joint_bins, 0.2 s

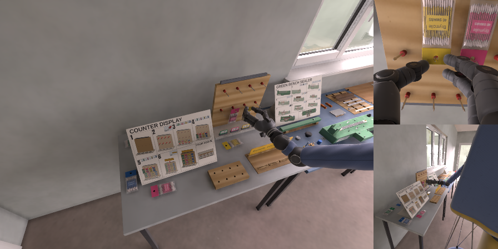R joints 68 66 -119 99 51 -14 -16, 873 -450 951, 97 25 -1, -25 97 1, 25, tips 0 -24 176, 15 23 178, -15 24 178. Torso joints 777. Base. Camera 137 -15 1595, 71 -5 -70, -8 -100 -1

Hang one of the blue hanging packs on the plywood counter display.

128 127 129 127 127 128 129 42 128 125 129 128 129 128 128 128 128 128 128 128 128
